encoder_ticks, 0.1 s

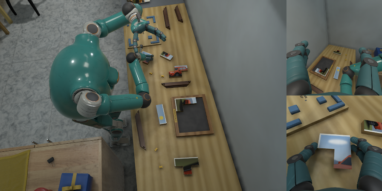R joints 77 4 -73 96 -158 67 -46, 375 274 26, 40 60 -70, 87 -49 8, 85, tips 0 -52 146, 12 49 147, -12 51 147. L joints 83 52 -14 134 -102 59 -63, 389 -26 471, 34 -93 -15, -94 -34 -6, 126, tips 0 75 145, 12 -74 147, -12 -74 147. Torso joints 438. Base. Camera 335 -720 1228, -1 48 -87, 99 -11 -7
2927,2097,1221,3145,252,2813,1529,85,0,-52,146,12,49,147,-12,51,147,2996,2636,1889,3568,883,2714,1327,126,0,75,145,12,-74,147,-12,-74,147,438,0,0,2048

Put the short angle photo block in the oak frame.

2927,2097,1221,3146,252,2813,1529,62,0,-36,146,12,38,147,-12,38,147,2996,2636,1889,3568,883,2714,1327,126,0,75,145,12,-74,147,-12,-74,147,438,0,0,2048
